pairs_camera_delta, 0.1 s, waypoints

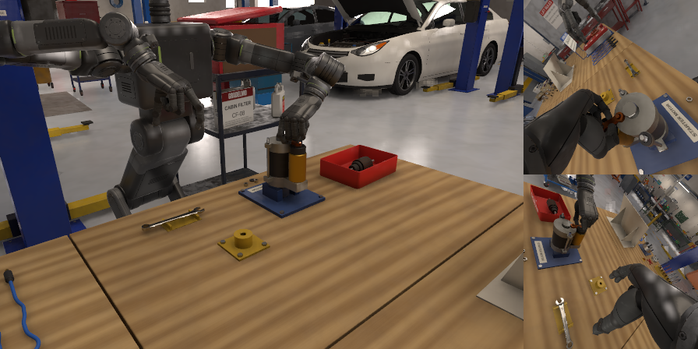R -194 -122 893, 2 92 39, 97 7 -22, 92, tips 15 -7 124, 24 100 125, 6 100 125, -10 40 66, -22 39 59. L 83 -79 1054, -2 94 35, 76 -21 62, 2, tips 17 -33 107, 19 -57 107, 6 -45 64, -10 -42 57, -22 -42 52. Base. Camera 1312, -2 -92 -39

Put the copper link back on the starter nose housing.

R: position x=-1 y=-1 z=+0 rotation rx=-0.3 ry=-0.7 rz=-0.1 thumb thumb_x=+0 thumb_y=+0 thumb_z=+0 index index_x=+0 index_y=+0 index_z=+0 middle middle_x=+1 middle_y=+0 middle_z=+0 ring ring_x=+0 ring_y=+0 ring_z=+0 little little_x=+0 little_y=+0 little_z=+0 | L: position x=+0 y=+0 z=+0 grip=-2 thumb thumb_x=+1 thumb_y=-1 thumb_z=+0 index index_x=+0 index_y=+1 index_z=+0 middle middle_x=+0 middle_y=+0 middle_z=+0 ring ring_x=+0 ring_y=+0 ring_z=+0 little little_x=+1 little_y=+1 little_z=+0 | base forward=+1 left=+0 turn_left=+0.0
